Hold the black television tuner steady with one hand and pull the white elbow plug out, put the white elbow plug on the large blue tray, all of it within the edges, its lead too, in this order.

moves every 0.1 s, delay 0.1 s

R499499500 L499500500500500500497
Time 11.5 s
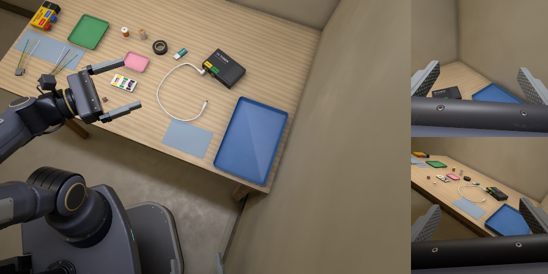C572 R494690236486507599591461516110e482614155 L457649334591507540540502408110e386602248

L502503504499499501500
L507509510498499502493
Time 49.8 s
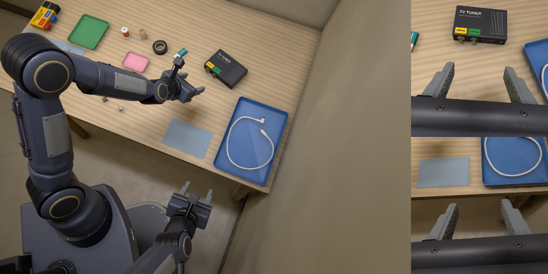C572 R496714281524570567594500466060e456605210 L492718372548571552574500433069e426611320

hold
hold
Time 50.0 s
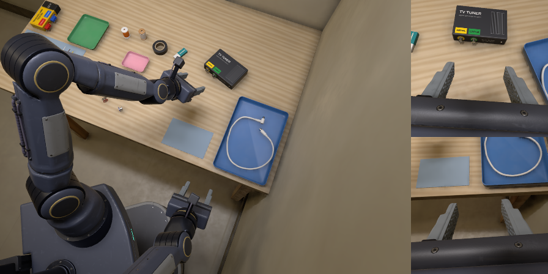C572 R496714281524570567594500466060e456605210 L492718372548571552574500433069e426611320

hold
hold
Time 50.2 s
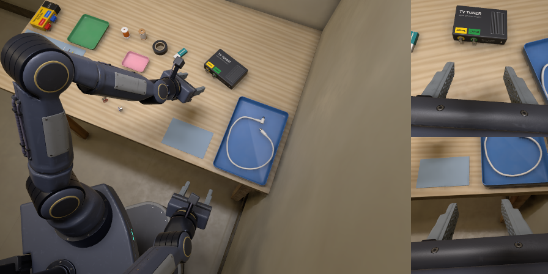C572 R496714281524570567594500466060e456605210 L492718372548571552574500433069e426611320

done
